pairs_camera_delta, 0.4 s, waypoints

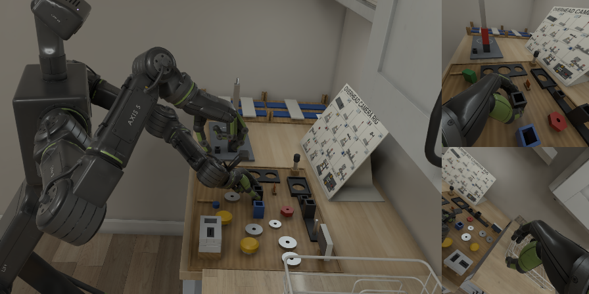R 0 -4 909, 12 87 49, 98 -19 10, 40, tips 15 19 124, 24 74 125, 6 74 125, -10 40 66, -22 39 60. L 112 143 1346, 67 66 36, 1 47 -88, 25, tips 15 -26 124, 23 -66 125, 6 -66 125, -10 -40 63, -21 -39 57. Base. Camera 1667, 5 -89 -46

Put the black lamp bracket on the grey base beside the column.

R: position x=+0 y=+0 z=+0 rotation rx=+0.0 ry=+0.0 rz=-0.1 grip=+1 thumb thumb_x=+0 thumb_y=+0 thumb_z=+0 index index_x=+1 index_y=+0 index_z=+0 middle middle_x=+0 middle_y=+1 middle_z=+0 ring ring_x=+0 ring_y=+0 ring_z=-1 little little_x=+0 little_y=+0 little_z=-1 | L: position x=+1 y=-32 z=-16 grip=-15 thumb thumb_x=+3 thumb_y=-30 thumb_z=-12 index index_x=-2 index_y=+16 index_z=-5 middle middle_x=-1 middle_y=+16 middle_z=-7 ring ring_x=+0 ring_y=+0 ring_z=-4 little little_x=+0 little_y=-1 little_z=-3
